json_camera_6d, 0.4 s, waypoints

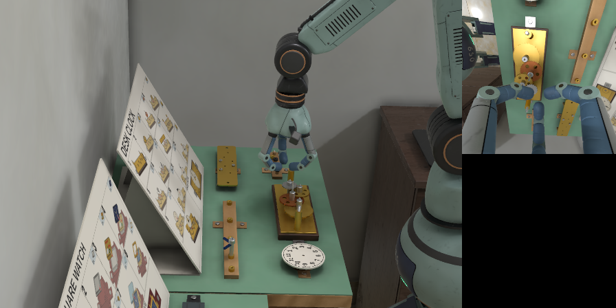R 113 29 1624, -4 88 47, -90 -23 36, 19, tips 0 -18 133, 15 8 132, -15 9 133. Base. Camera 1687, 4 -89 -46
{"arm": {"position": [0.113, 0.029, 1.624], "rotation": [-0.424, 0.410, -0.807, -0.905, -0.229, 0.359], "gripper": 0.019, "thumb": [0.000, -0.018, 0.133], "index": [0.015, 0.008, 0.132], "middle": [-0.015, 0.009, 0.133]}, "base": [0.000, 0.000, 0.000]}

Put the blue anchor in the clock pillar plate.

{"arm": {"position": [0.070, 0.061, 1.557], "rotation": [-0.888, 0.180, -0.423, -0.458, -0.425, 0.781], "gripper": 0.019, "thumb": [0.000, -0.017, 0.133], "index": [0.015, 0.008, 0.132], "middle": [-0.015, 0.008, 0.133]}, "base": [0.000, 0.000, 0.000]}
